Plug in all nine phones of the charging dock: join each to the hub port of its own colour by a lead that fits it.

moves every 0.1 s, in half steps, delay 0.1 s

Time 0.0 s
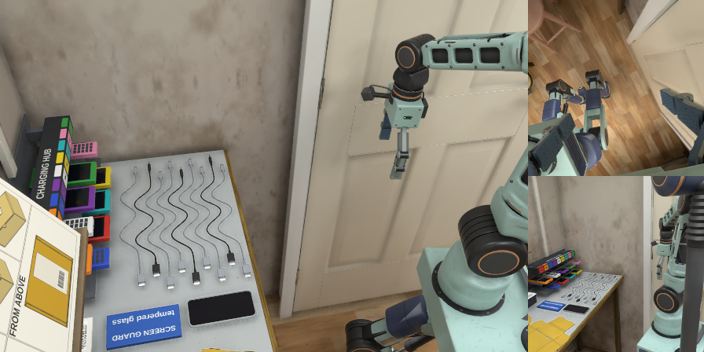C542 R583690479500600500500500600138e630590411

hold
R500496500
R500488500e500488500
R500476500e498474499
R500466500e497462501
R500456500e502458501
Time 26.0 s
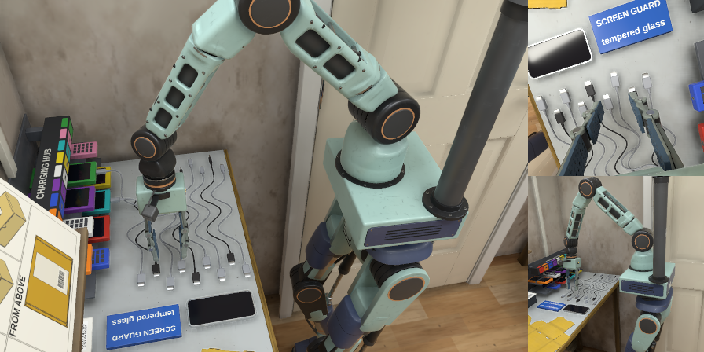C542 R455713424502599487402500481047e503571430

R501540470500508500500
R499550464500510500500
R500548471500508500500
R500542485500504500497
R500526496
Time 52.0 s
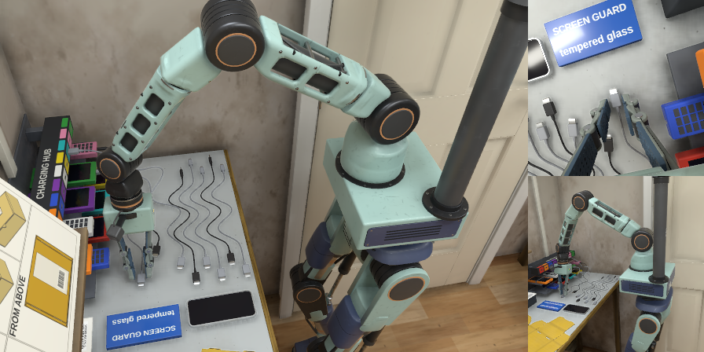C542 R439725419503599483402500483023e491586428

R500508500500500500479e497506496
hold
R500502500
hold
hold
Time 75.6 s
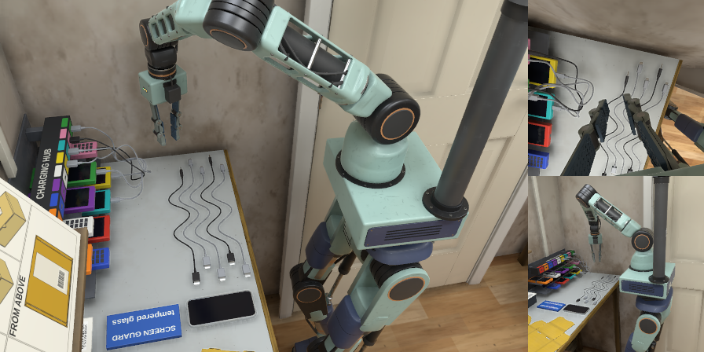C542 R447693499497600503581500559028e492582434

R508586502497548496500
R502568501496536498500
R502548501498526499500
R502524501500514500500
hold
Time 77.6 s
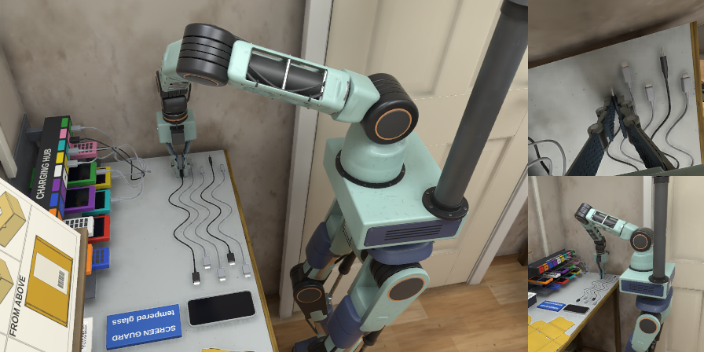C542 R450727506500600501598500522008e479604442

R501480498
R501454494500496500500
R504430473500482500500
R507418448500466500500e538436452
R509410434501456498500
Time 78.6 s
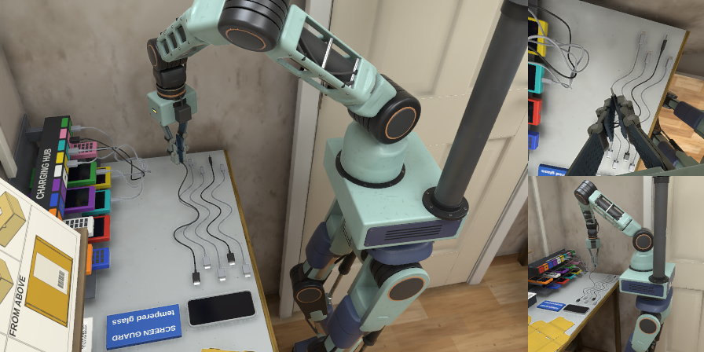C542 R454693481499600501571500570008e499577425

R514522390498446499500
R514538390499450497500
R510542392500452500500
R500544392500450500500e515508463
R470542404498452499500e494526466
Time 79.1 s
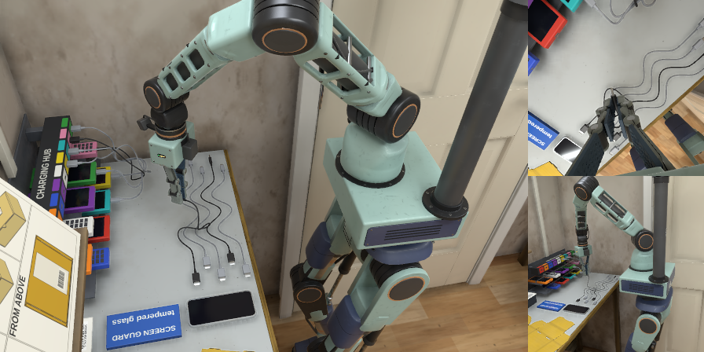C542 R458701451500600501530499595008e510572414

R437540418498456499500e472542474
R415536432498458499500e460552481
R405534443499462502500e454558490
R414538453498466504500e455558497
R427542462496470503500
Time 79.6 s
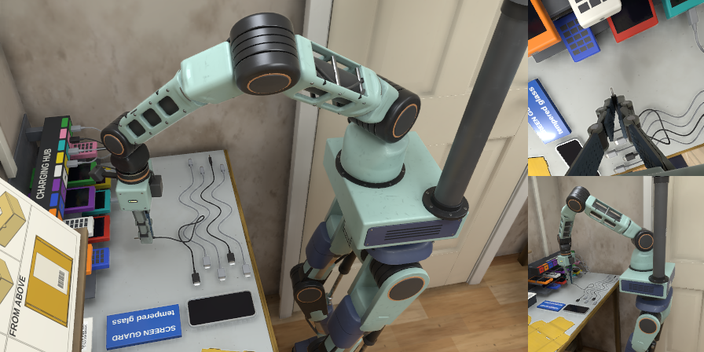C542 R439711431501600501490499599008e503584407

R447534477497482501500
R463526489499492502500
R481514498
hold
hold
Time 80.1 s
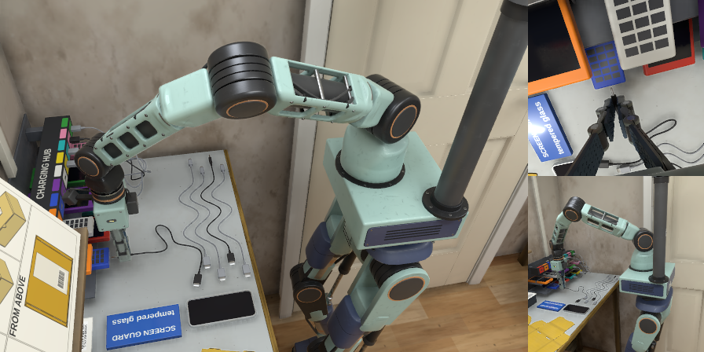C542 R429718426500600501478499598008e495595407

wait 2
R498500499
R495500497
R492500498
R490500498
R488500497
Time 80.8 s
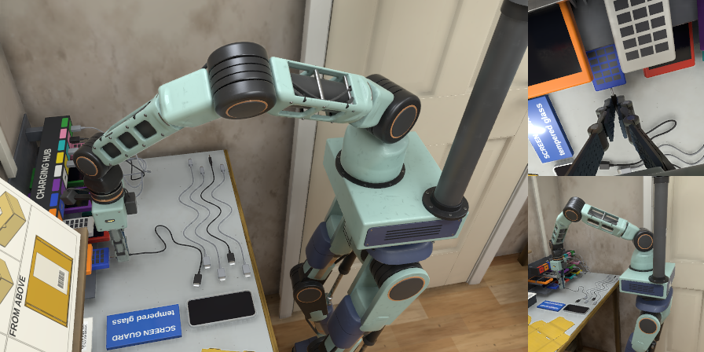C542 R427718426500600500478500598008e495596407

R488500497499502502500
R486500498
R484500497
R484500497
R480500495500500504500
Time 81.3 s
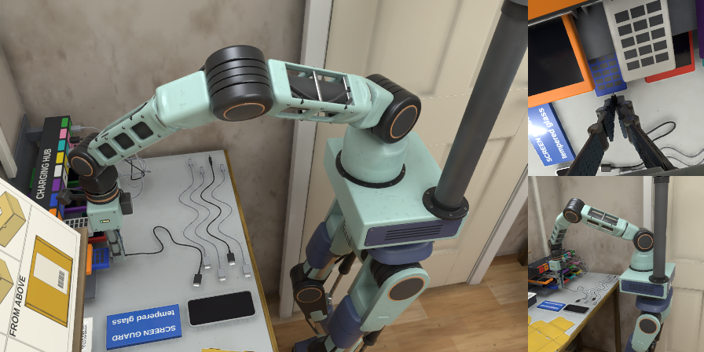C542 R426718426500600500479500598008e494597408

R478500496
R474500494
hold
hold
R490500498
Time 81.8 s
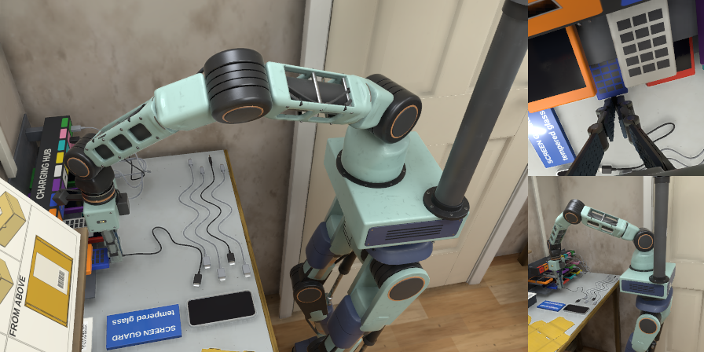C542 R424718425500600501479499598008e493598408

R496500498499500502500
R502500501
R504500500500500500510
hold
R504500500
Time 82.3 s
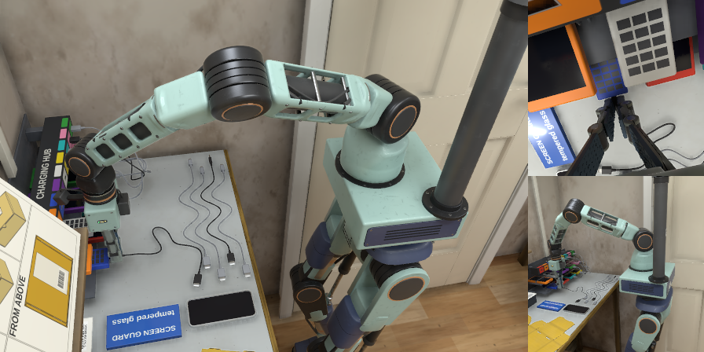C542 R425718425499600500479500598008e494597408

hold
R500496500
R502478501
R502456501e515478496
R502438501e521468497
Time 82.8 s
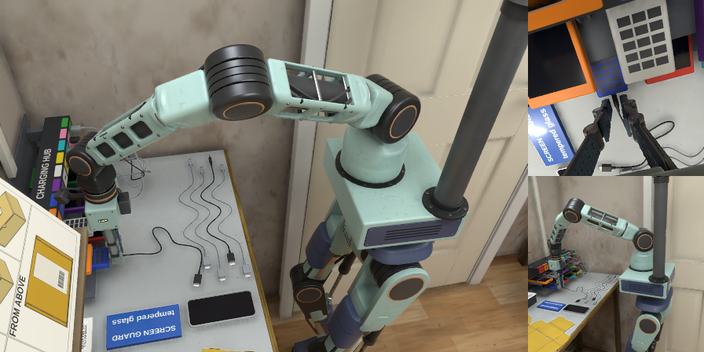C542 R425716425500600500479500598018e495596408

R502430501e522464499
R505428509500504500500
R512434521500510500513
R528444553500528500500
R544460585501546498500
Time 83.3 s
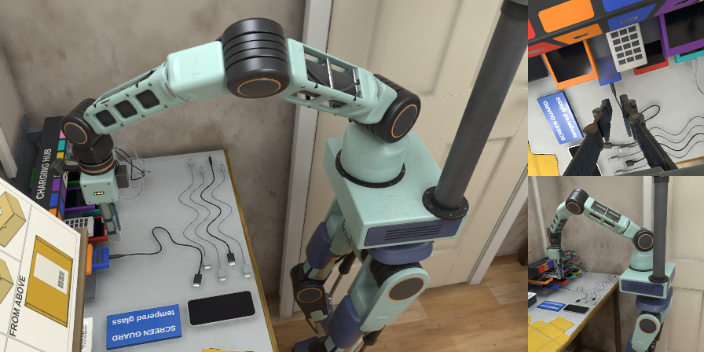C542 R427698428499600500482500598021e501585408

R550464601501556498500e517466521
R551466603500556500500e514472522
R553470604500558500500
R555476605501558498500
R552490606501556498500
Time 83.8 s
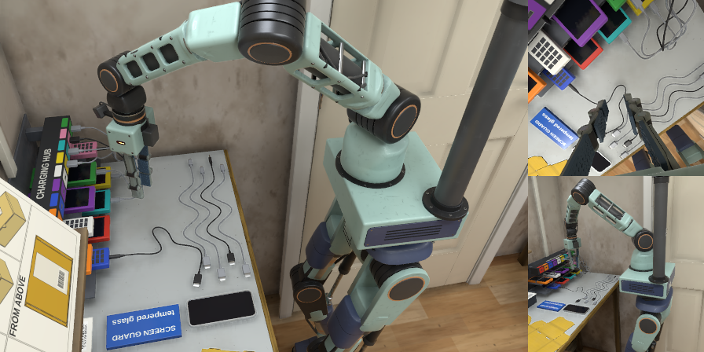C542 R440688453499600500531500595031e506576415

R552506606501556498500e483500527
R552524606501558498500e471514529
R550540601501558498500e462524533
R547560593501558498500e454534538
R543574584500558500500e447544539
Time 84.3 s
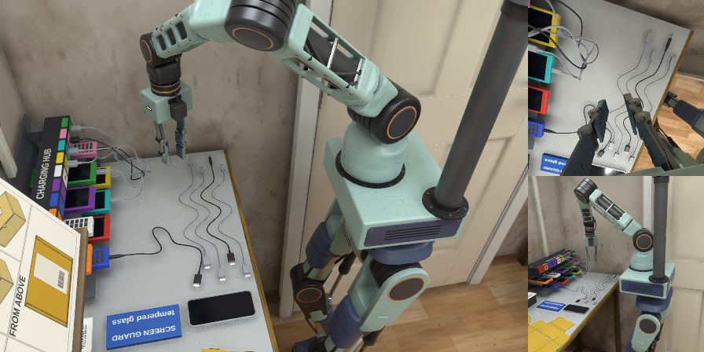C542 R453691482500600500576500565031e501576424

R536580574502554501500
R535576567503550499500
R527558552502538501500
R517540534502526501500
R508520517500514500500
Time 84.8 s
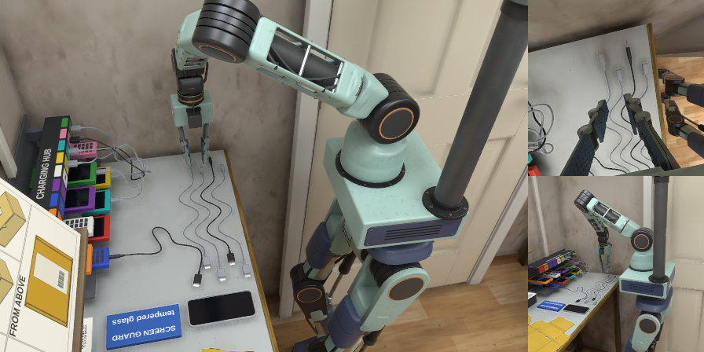C542 R463711501500600500597500523031e488588436

R502506505
hold
hold
hold
R500514509500498500489
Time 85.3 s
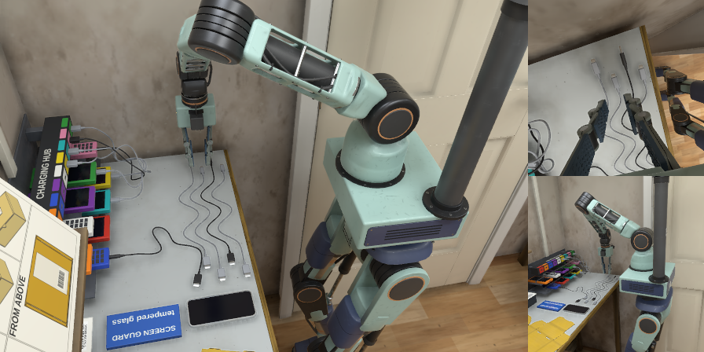C542 R464713503500600500599500517031e486590438

R503532517500496500500
R504548524500494500500
R503552526502492501500e479536530
R501544516e483534518
R501534507500498500496
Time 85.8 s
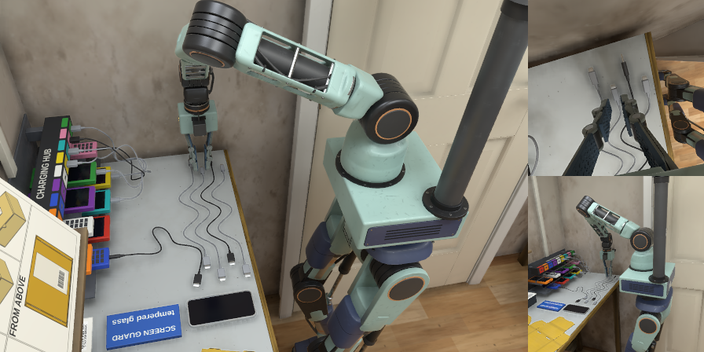C542 R464722508500600500598500522020e482596443

R500520500
R500508500500500500485
hold
hold
hold
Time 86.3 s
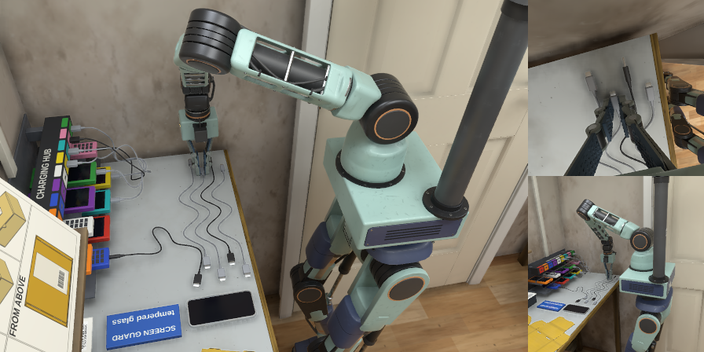C542 R464727509500600500597500522012e481599445

hold
hold
R500480500
R497454492500496500500
R487430467500482500500
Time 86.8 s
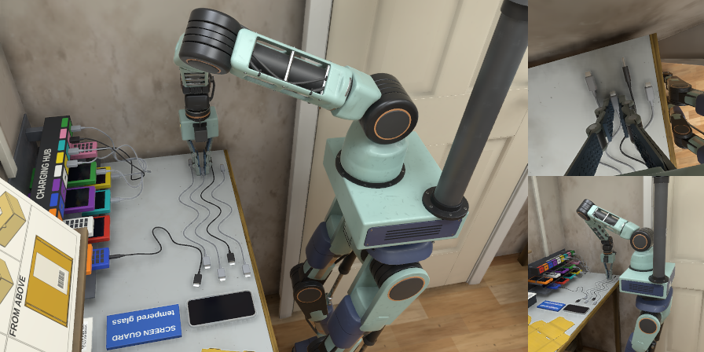C542 R464726509500600500597500522011e481599445

R478420443500466500500
R471412429500458500500e546442435
R470412422501456498500
R467414419499454497500
R465416418498452499500
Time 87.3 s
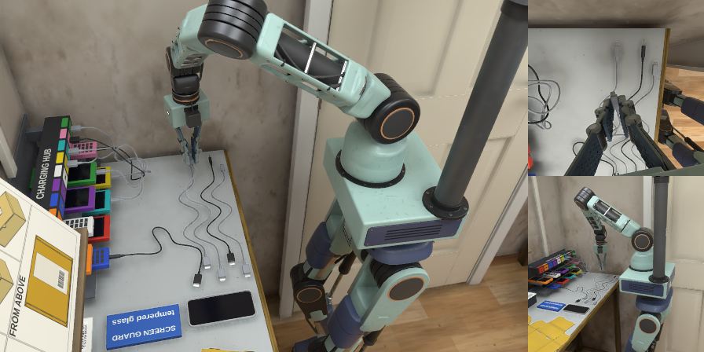C542 R459704494499600501587500550011e492583431

R462430412498452499500
R458448401500452500500e543476454
R455474393500454500500e530494454
R451494387500452500500
R453512388498454499500
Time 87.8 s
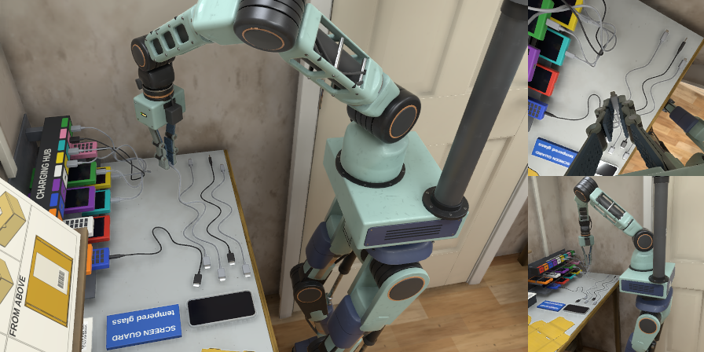C542 R448688468499600501556500583011e506574418

R453520388498454499500
R451524387497454501500e496524465
R451526387499452502500
R452528390499454502500
R454528395499456502500
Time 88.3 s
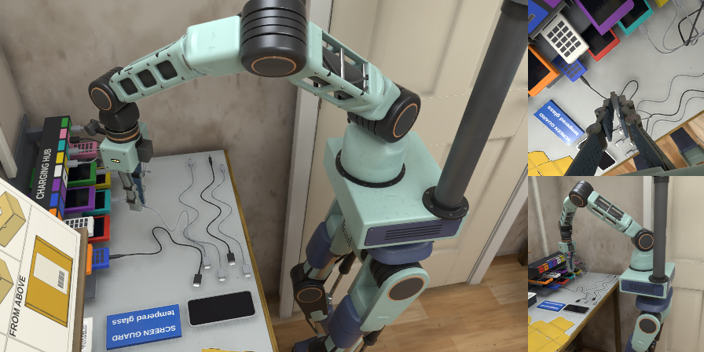C542 R436693437500600501515499599011e506579408

R457532403499456502500
R462538416497460501500
R467536447497474501500e479542488
R471528478499490502500e481534493
R483514494499498502500
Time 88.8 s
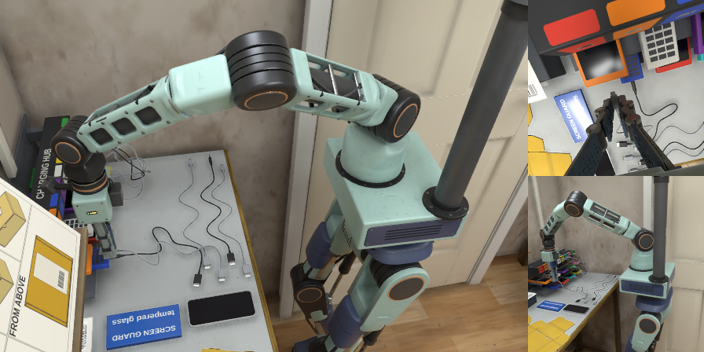C542 R425701414500600501479499598011e502590403

hold
hold
hold
hold
R498500499
R495498497
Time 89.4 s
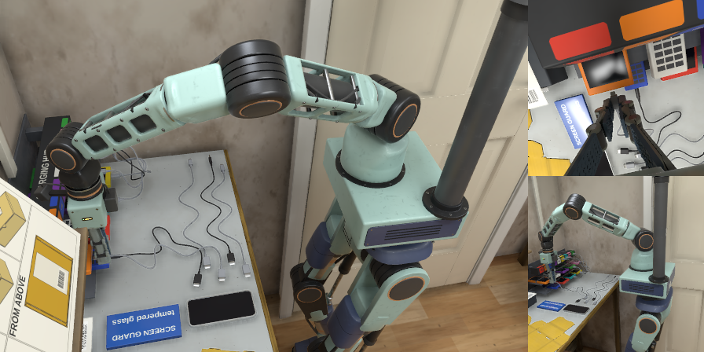C542 R423703413499600500478500598011e500592403

R492500498
R489500499
R487498499499500502500
R483500499
R479500497500500504500
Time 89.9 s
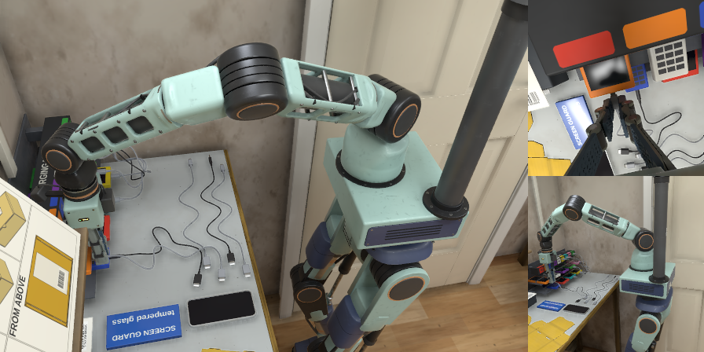C542 R422703413500600500478500598011e499594403

R478500496499500506500
R474500494
R474500494
R476500495
hold
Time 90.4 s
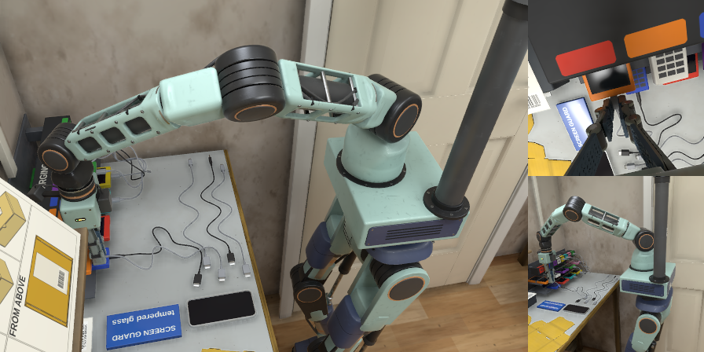C542 R421703413501600500478500598011e498595404

hold
R488500497500500504500
R496498500499500502500
R502498501
R504500502499500502510
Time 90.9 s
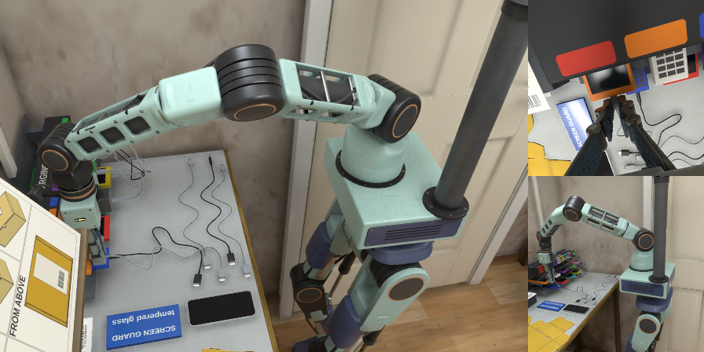C542 R421703413500600500478500598011e498594404

R504498500502500501509
R504500500
R502502501500500500500
R501498503
R502480501
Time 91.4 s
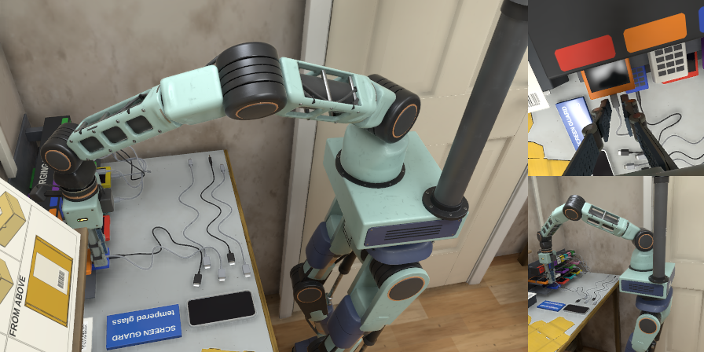C542 R422703413500600500478500598020e499593404

R511464501500494500527
R536468508499476502500e530458501
R560484517498460504500
R577498520498450504500
R582504523498444504500
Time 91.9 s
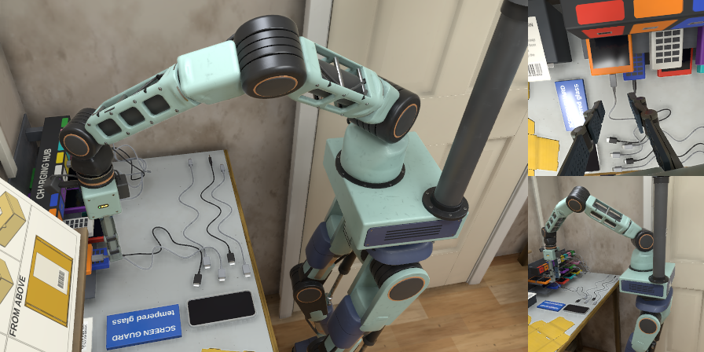C542 R431697415498600499458500591048e505584405

R582508523498440504500
R580512522498442504500
R580518522496442503500e523458540
R578522521497442501500
R578526521497442501500
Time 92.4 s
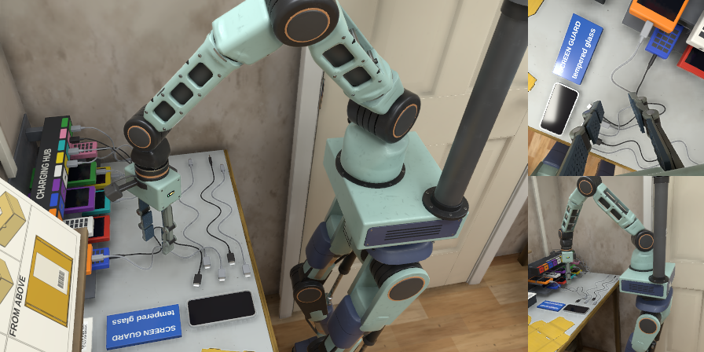C542 R453701422495600494417499556047e515568415

R577530520496442500500
R575530519496442500500
R575530519496442500500
R573528519494444499500
R563524516495450497500
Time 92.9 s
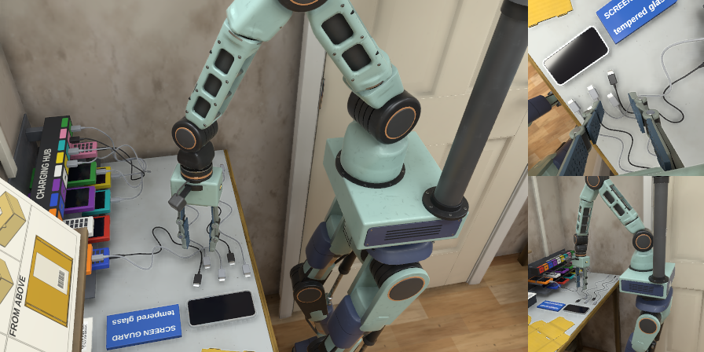C542 R474709428499599489400499505047e515562429

R549520514496462498500
R535514510498474499500
R518506504498486499500
hold
hold
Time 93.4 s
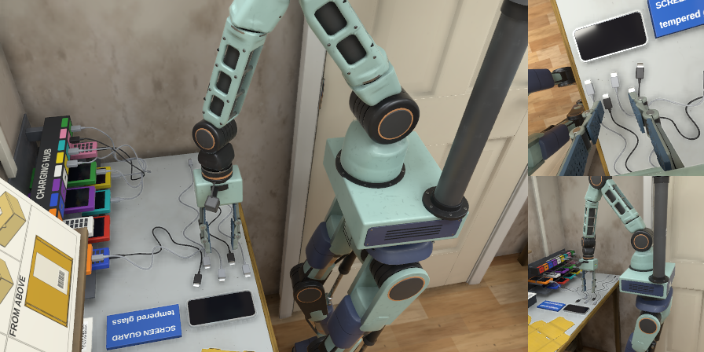C542 R484713430502599486402499478047e513561438

R501516489501504498477
R501532478500508500500e474522484
R500546467500512500500e463530485
R501552465500512500500
R499546478500508500500
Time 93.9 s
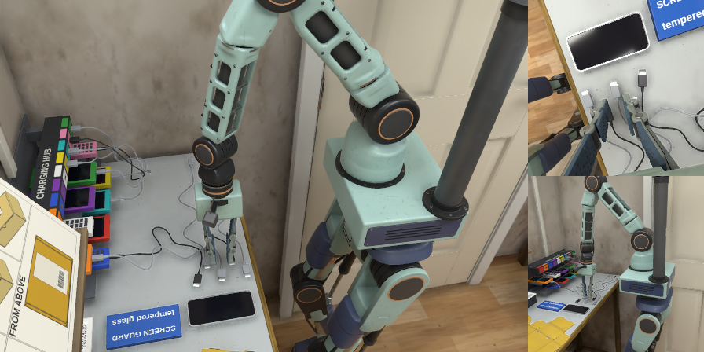C542 R484720425502599487401500485024e508566436

R500536491500504500497
R501520498
R500508500499500502479
hold
hold
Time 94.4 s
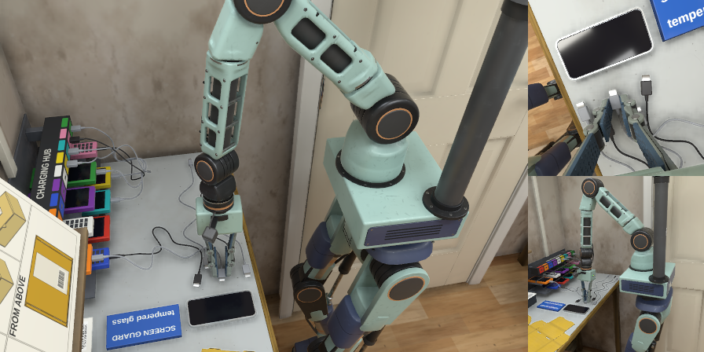C542 R484727423501599487401500487017e500572438

hold
hold
hold
R497482501
R491460500500504500500
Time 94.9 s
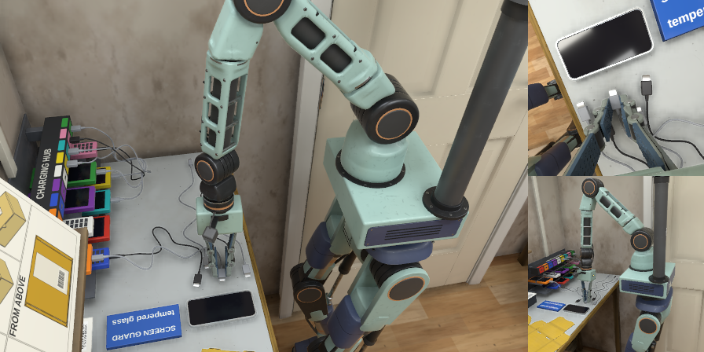C542 R484726423502599487401500487016e500572438

R466448502500522500500
R435448503501540498500
R413448502501552498500
R407450501500556500500
R402450501501558503500e516504457
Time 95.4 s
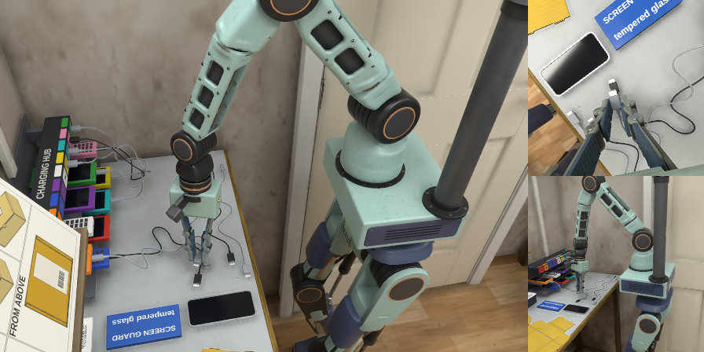C542 R469713423498599486402501519016e510566429

R400448502502558501500e509510456
R404450502500558500500e501516461
R402448503499560502500
R402452501499558502500
R402450498502558501500
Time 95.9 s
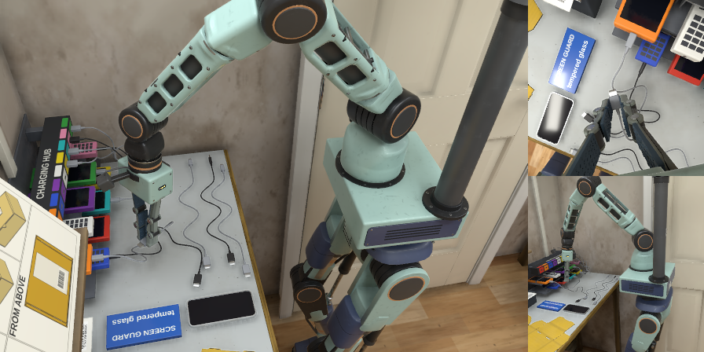C542 R442698423491599490426500567016e512569418

R403450499502558501500
R405450500499558502500
R413456502499554502500e471542478
R422464501499546502500e471544482
R440484496499528502500
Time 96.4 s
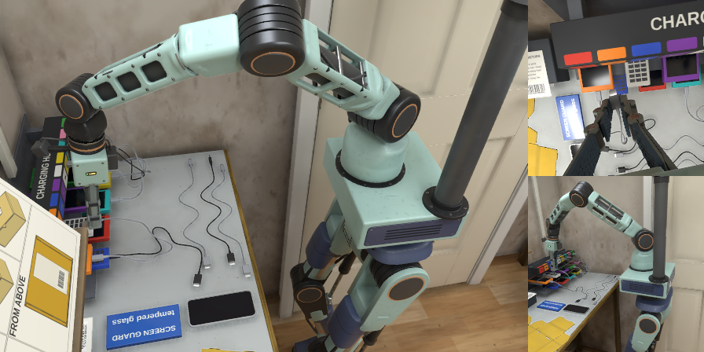C542 R417685423487599496469500595016e505579411

R460500497499512502500
R478504499
hold
R500500500
R500500500
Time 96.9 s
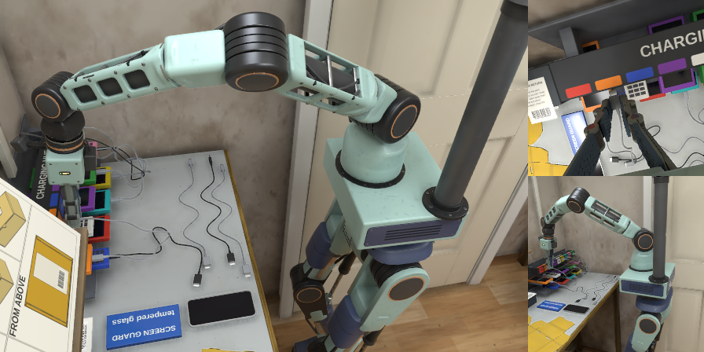C542 R410684422486599497478500598016e500585410

hold
hold
hold
R496500498500502500500
R494500499
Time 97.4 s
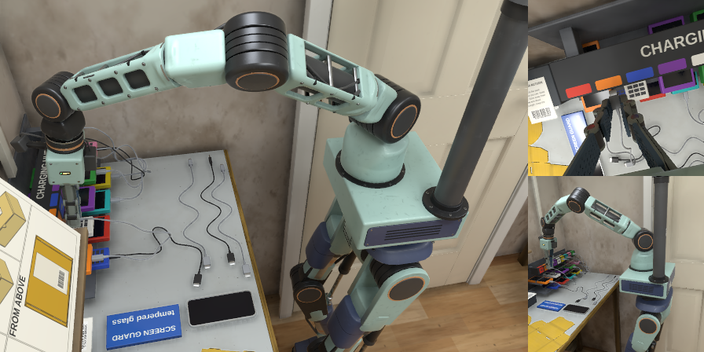C542 R410685422486599497478500598016e500585410

R492502498
R490502498499500502500
R488500497
R486500496
R484500497501500503500
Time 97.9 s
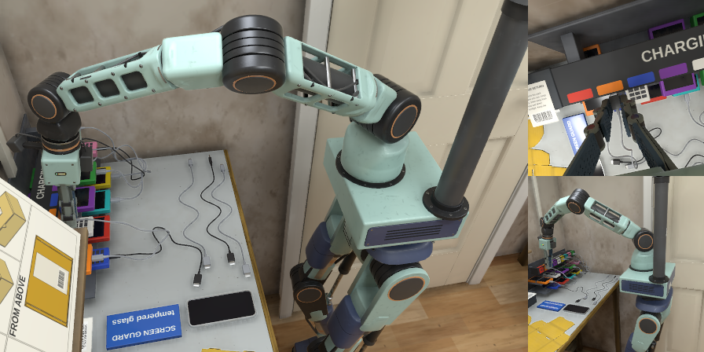C542 R408685422486599497479500598016e499587410

R482502496
R480502495500500504500
R480500495
hold
hold
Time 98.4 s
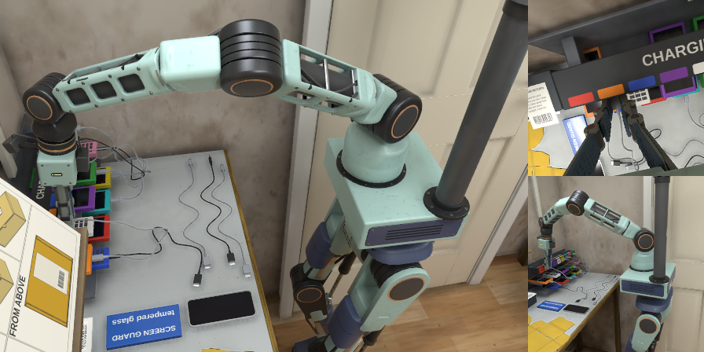C542 R407685421486599498479499598016e498588411

R488502497498500504500
R496500498499500502500
R500500500
R504502500500500500510
R504500500500500500509
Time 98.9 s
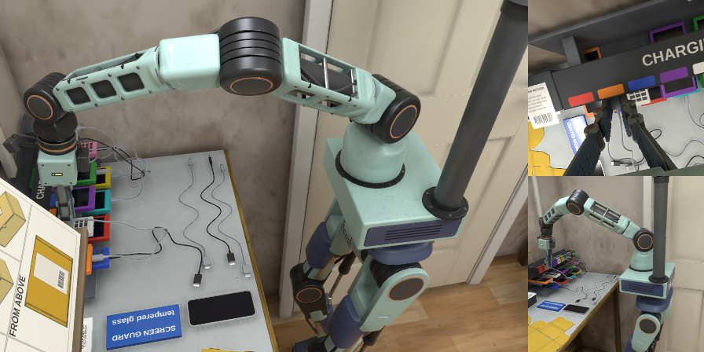C542 R407685421486599497479500598016e498587411

hold
hold
R500498500
R503482504500502500500
R509466513500506500500
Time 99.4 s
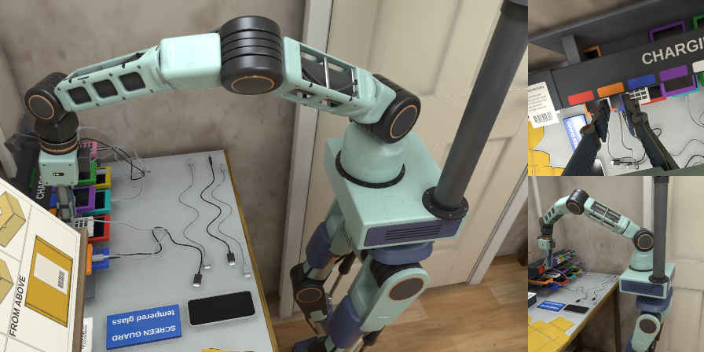C542 R407684421486599497479500598025e499587411

R526472543501518498500
R542492575502532496505e516476503
R552502592500542496500e515478507
R556504599500546496500e512480512
R556504603500546496500e506484516
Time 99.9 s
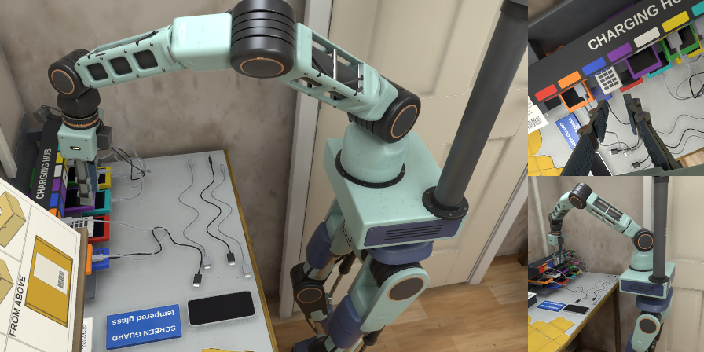C542 R417680438488599501505500600030e503581412

R553506600500544496500e501488518
R554510602500546496500e495492520
R554512598500544496500e490496522
R556516599498544495500e486500526
R555518600498544495500e480506528
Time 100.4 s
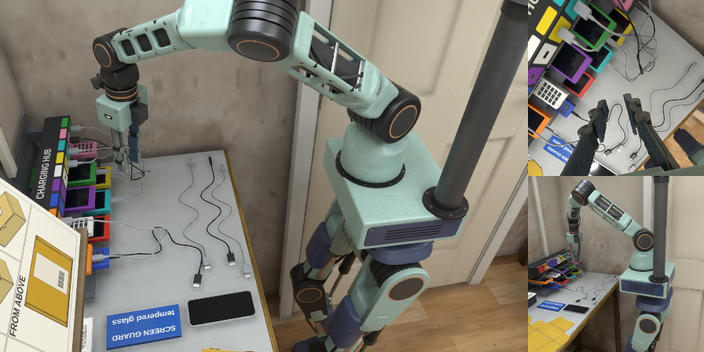C542 R431682466492600504546500589030e503577418

R554520602498546495500
R553520600499546497500
R554524598499546497500
R551530594497546496500
R544554585497548496500e457540544
